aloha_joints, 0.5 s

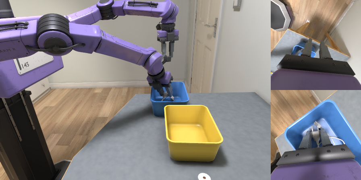R joints 101 -20 35 43 -13 -41 156, 627 158 48, 26 42 -87, 93 -36 10, 34. L joints 115 38 56 63 -33 -101 -18, 624 327 182, 0 0 -100, 92 40 0, 28. Torso joints 694. Camera 663 -585 412, -21 88 -42, 98 21 -6
[2.001, 0.659, 0.977, 1.101, -0.582, -1.755, -0.309, 0.29, 1.762, -0.346, 0.618, 0.756, -0.219, -0.714, 2.726, 0.36, 0.694]

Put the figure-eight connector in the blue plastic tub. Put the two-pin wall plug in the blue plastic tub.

[2.001, 0.659, 0.977, 1.101, -0.582, -1.755, -0.308, 0.29, 1.761, -0.346, 0.617, 0.754, -0.219, -0.715, 2.726, 0.50, 0.694]
